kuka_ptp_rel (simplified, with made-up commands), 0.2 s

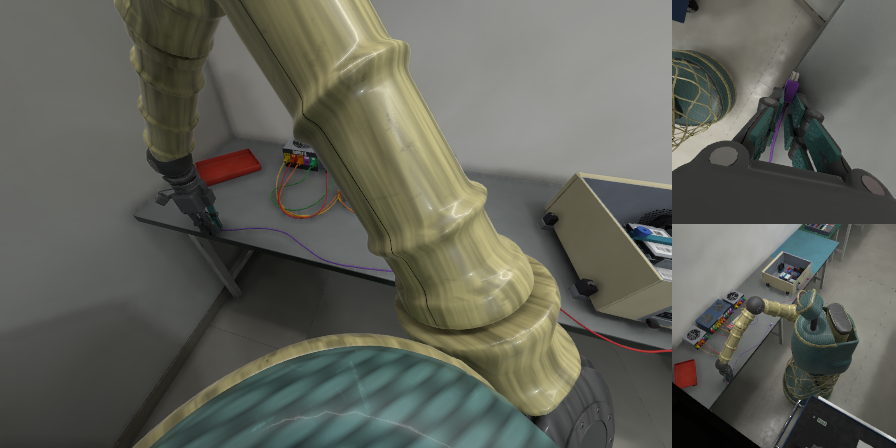R joints 140 -14 23 97 -7 -43 -33, 714 94 24, -1 0 -100, 91 -42 -1, 12. Torso joints 477. Base. Head -27 46. Camera 122 -36 526, 62 -31 -72, -45 -89 0

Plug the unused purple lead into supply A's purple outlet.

PTP_REL {A1 0.45, A2 0.16, A3 0.14, A4 -0.01, A5 0.04, A6 -0.46, A7 -0.03}
GRIP(0.0)
